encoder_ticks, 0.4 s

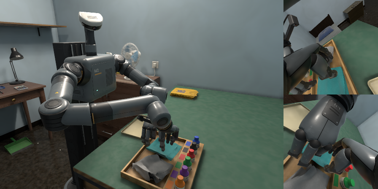R joints 46 63 -47 102 97 -62 -39, 571 -166 78, 1 0 -100, 22 98 0, 43, tips 17 17 124, 26 76 125, 6 76 124, -13 40 66. L joints 54 19 -56 98 65 -68 -12, 481 -156 77, 0 1 -100, -3 100 1, 42, tips 17 -18 124, 26 -76 125, 6 -76 124, -13 -40 66. Torso joints 595. Base. Camera 729 -789 536, -39 86 -33, 91 41 0
2575,2762,1517,3211,3156,1346,1603,43,17,17,124,26,76,125,6,76,124,-13,40,66,2659,2267,1411,3168,2788,1269,1906,42,17,-18,124,26,-76,125,6,-76,124,-13,-40,66,595,0,0,2048

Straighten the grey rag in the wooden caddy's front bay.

2545,2873,1533,3321,3102,1422,1811,43,17,16,123,26,76,125,6,76,124,-13,40,66,2623,2327,1432,3289,2677,1235,2116,42,17,-17,124,26,-75,125,6,-76,124,-13,-40,66,595,0,0,2048
